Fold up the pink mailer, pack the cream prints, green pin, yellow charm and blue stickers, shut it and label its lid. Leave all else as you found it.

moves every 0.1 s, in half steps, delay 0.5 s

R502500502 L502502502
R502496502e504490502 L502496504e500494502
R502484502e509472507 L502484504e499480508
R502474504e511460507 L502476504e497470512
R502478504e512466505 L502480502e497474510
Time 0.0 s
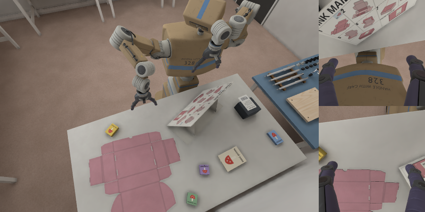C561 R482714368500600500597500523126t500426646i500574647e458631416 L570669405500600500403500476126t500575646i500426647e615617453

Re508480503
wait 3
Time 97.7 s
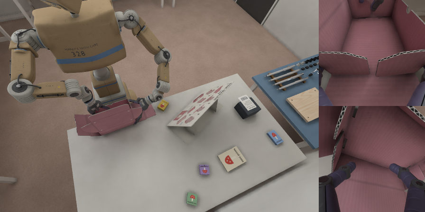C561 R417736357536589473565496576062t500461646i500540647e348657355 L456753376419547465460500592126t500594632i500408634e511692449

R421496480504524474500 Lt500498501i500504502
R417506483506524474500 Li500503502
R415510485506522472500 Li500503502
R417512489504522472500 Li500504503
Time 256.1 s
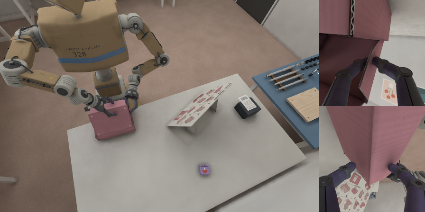C561 R438710361543588520469493595061t500461646i500539647e355633361 L458730366491521403599513494000t500508645i500493647e510704460

R503514486504500502500i500495500
Ri500493500
hold
Ri500492500
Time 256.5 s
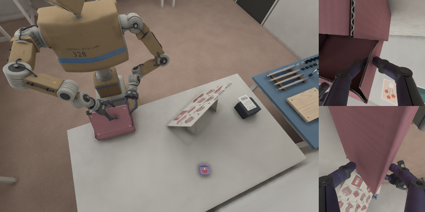C561 R439716357543588520470493595063t500461646i500541646e357637361 L458730366491521403599513494000t500508645i500493647e510704459

Ri500491500 Lt500494498i500514493
Ri500491500 Lt500498500i500505498
Ri500490500 Lt500501500i500499500
Lt500503500i500497500
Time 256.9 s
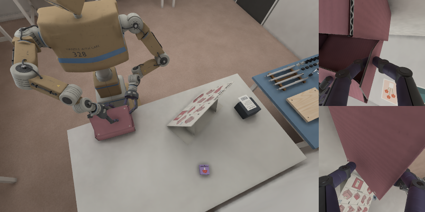C561 R439718355542588523469489595064t500461646i500542646e361639362 L458730365491521403599513494000t500508645i500493647e510704459

Lt500505499i500495499
Lt500512499i500487499
Lt500513500i500489500
Lt500507500
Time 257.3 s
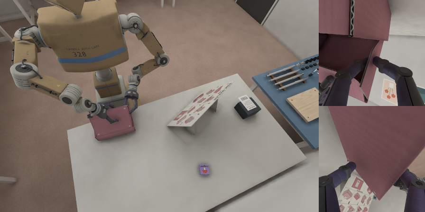C561 R439718355542588523470490595062t500461646i500540647e361639362 L458729366491521403599513494000t500509646i500493647e510704459

Lt500500501
Ri500496499
L500500504
Rt500501499 L501498518
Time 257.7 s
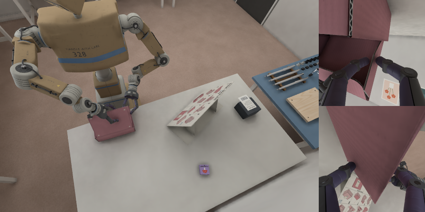C561 R439718355542588523470490595058t500461646i500536647e361639362 L457730366491521403599513493016t500518645i500485646e510704459

Ri500497500 L501494534
L502490544
Ri500498500 L504492546
Rt500501500 L502496530
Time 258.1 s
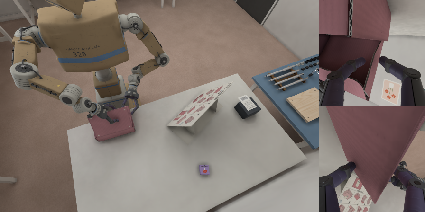C561 R439718355542588523470490595058t500461646i500536647e361639362 L458730366491521403599513493024t500521646i500480647e510704459

hold
Ri500498500
Ri500498500
Rt500501501 L502500502502502500500
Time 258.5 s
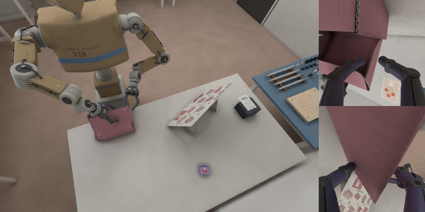C561 R439718355542588523470490595058t500461645i500536646e361639362 L458728373491521403599513493024t500521646i500480647e511704464

Ri500499500 L510498505510508495500e533474491
L519496508519514489500
L525496508525516488500
R498504502 L525496508527518488500
R495514508496500498500 L523494508525518488500
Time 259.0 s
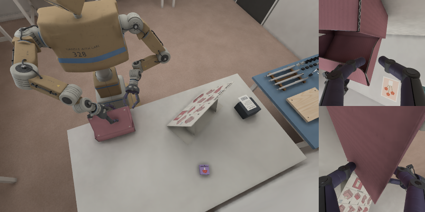C561 R439718355542588523470490595059t500461646i500537646e361639362 L458728375491521403599513493024t500521646i500480647e512704466

R491526513492498497500 L525492508525518488500
R489532517488498495500 L525492508527520488500
R488532519484498495500 L525494508527520488500
R486530521478500494500t500502499 L525496510527518488500
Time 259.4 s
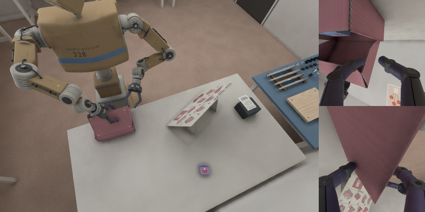C561 R439718355542588523470490595060t500462646i500538646e361639362 L462727376485534407599508486024t500521646i500480647e521695465

R488532523475500492500t500506499i500491499 L527496510529518488500
R488532525477500492500t500507499i500490499 L529496510529518488500
R488532525481500492500 L529496510529518486500
R488532525482500495500t500508499i500492499 L529496510529518486500
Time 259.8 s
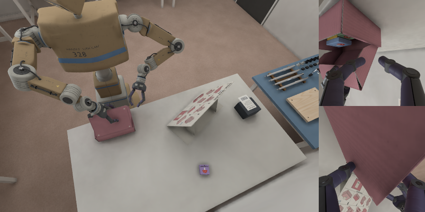C561 R438721357544588518469496595063t500461646i500540647e357641360 L468726378477552418597502474024t500520646i500480647e533676463

R488528523488500497500 L525494510527516488500
R488520523506500502500i500494499 L515496507517510493500
R490510521522500506500
R493508517529500510500
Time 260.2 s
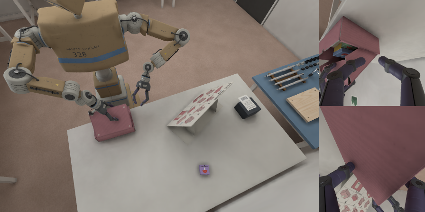C561 R437727360549587502469515594063t500460646i500539647e352643359 L474725380472568432593500462024t500521646i500480647e538662460

R495510516531498511500e514504503
R495514516531498511500i500492499e520506504
R495518514531500511500t500511500i500490499
R495524512533500513500t500513499i500486498
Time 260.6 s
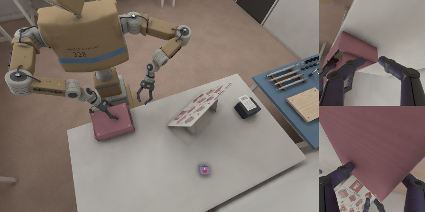C561 R435731364551586496469523592061t500460646i500538646e351646358 L479724382472580447588500453024t500521646i500480647e539655456

R495530510531498513500t500516499i500482497
R498522506521498508500
Rt500495501i500507501
Rt500491502
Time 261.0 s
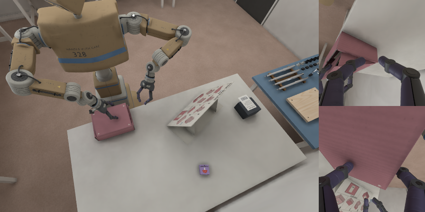C561 R435732366546588512469503595068t500456645i500541647e353646359 L479724382472581448588500452024t500521646i500480647e538655455

R498506504t500490502
Rt500490502
R500504502t500502501i500494500 L500502500502498502500
R500496502t500510501i500488500 L506502504499490510500
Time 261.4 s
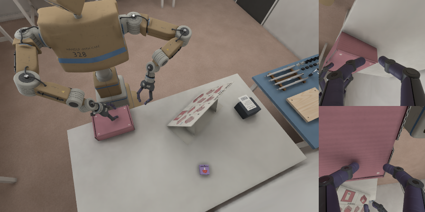C561 R434736368540587528469484594042t500469644i500527645e357650360 L479724382472581448588500452024t500521646i500480647e538655455

R500488502t500511500i500488500 L511502509496482520500
R500480504t500512500i500488500 L513502511496478526500
R492478501500502500500t500511500i500488500 L513502511496476528500
R468484493498512498500t500505500i500489500 L515500511496476528500
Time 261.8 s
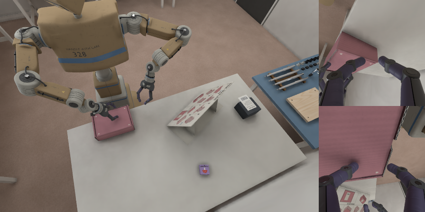C561 R434735368540587529469483593054t500466645i500537646e357650360 L479724382472581448588500452024t500521646i500480647e538655455

R439490487496522496500t500505500i500495500 L515500511498476528500
R417492481494528496500t500501500i500498500 L513502509496476526500
R404492476492534495500t500505499i500496498 L515502509496476526500
R400492476492536495500t500501500i500497500e380496498 L515502511496476528500
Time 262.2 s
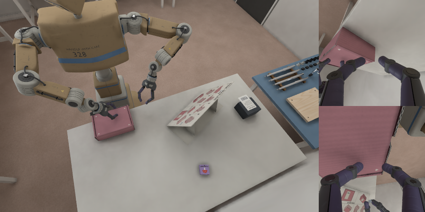C561 R434733368540587529469483593032t500477646i500525646e357648360 L481724383468576444592511463024t500521646i500480647e539656463

R400492476492536495500t500504499i500494499e385494509 L515502511496476528500
R398492476493536493500t500507497i500490496e382496520 L517502511496476528500
R400492476493536493500t500499500i500501500 L515502509496478526500
R400492474492536495500 L515502509496478526500
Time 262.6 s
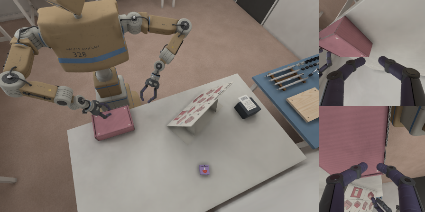C561 R423730365545587520483487598016t500484646i500517647e340647356 L485724385464568436593530480024t500521646i500480647e540655472

R402494474492534495500i500506503 L517504511496476528500
R406492476492532495500t500498501 L517502511496476528500
R415494479494530496500 L517502511496478526500
R433496483494524496500 L517502511496478526500
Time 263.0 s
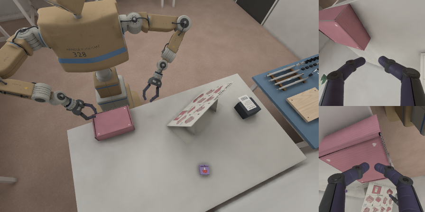C561 R401727359552585501510493599005t500489645i500511645e314646358 L489724387463559428587549495024t500521646i500480647e539653479

R451496488496518498500 L517504511496476528500
R472498496498510500500 L517502511496476528500
L517502511496476528500
L517504511496478528500
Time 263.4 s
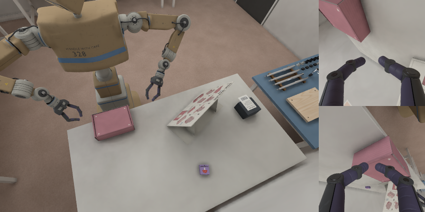C561 R380725353553583482535498594012t500485646i500514646e291647369 L492724389465550421575565508024t500521646i500480647e539653482

L517504511496478526500
L517502509496476526500
L519502512496476528500
L519504512496478528500
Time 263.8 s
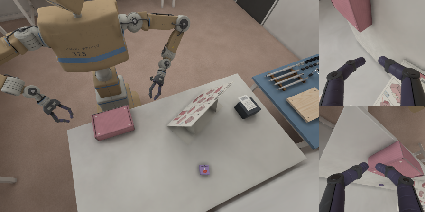C561 R368724350552581472548500588012t500485646i500514647e281648378 L497724391470542414558580518024t500521646i500480647e538654483

L517504511496478528500
L517502511496476528500
L517502511496476526500
L517504511496478526500
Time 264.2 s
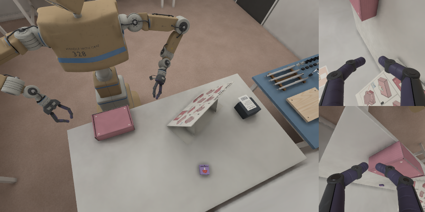C561 R368724350551581472548500588012t500485646i500514647e281648378 L501724393478534409536590525024t500521646i500480647e538657483

L517504511496480526500
L511502507497486516500
hold
hold
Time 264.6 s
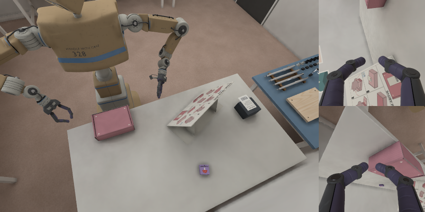C561 R368724350551581472548500588012t500485646i500514647e281648378 L506724395487528405512596527024t500521646i500480647e537660482

hold
L498502502 B500502500
B500506501
B499513502
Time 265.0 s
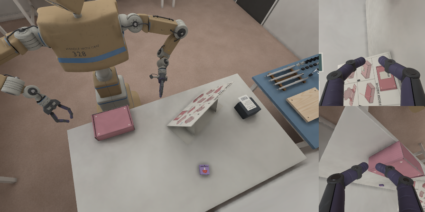C561 R368724350551581472548500588012t500485646i500514647e281648377 L509724396496525403492597525024t500521646i500480647e537663482

B498521502
B498528503
B498534504
B497540504
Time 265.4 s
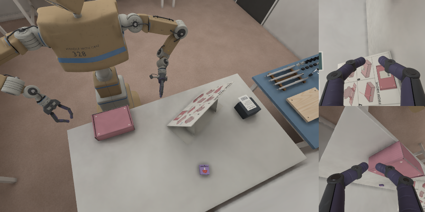C561 R369724350551581472548500588012t500485646i500514647e281648378 L509724396496524403492597525024t500521646i500480647e537664482

B497545505
B497552506
B496555506
B496558506
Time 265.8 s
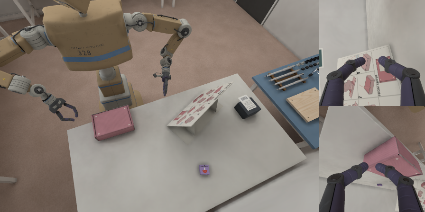C561 R377724352552581472547500588012t500485646i500514647e290648380 L518724400497524403492597525024t500521646i500480647e545664486

B496561507
B495565507
B495566507
B496567507
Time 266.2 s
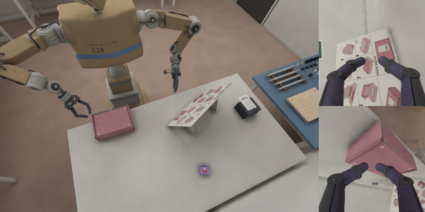C561 R398724359552581473546500589012t500485646i500514647e310648385 L537724409499524403492597524024t500521646i500480647e563664495

B496568508
B495565507
B495565507
B496561507
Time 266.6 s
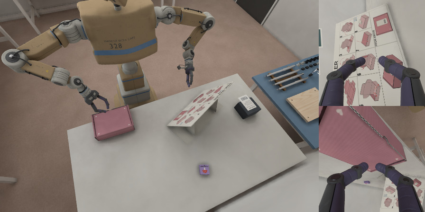C561 R425724368552581474544500590012t500485646i500514647e336648393 L564724421500524403491597524024t500521646i500480647e587664508

B496559507
B496555506
B496550505
B497546505
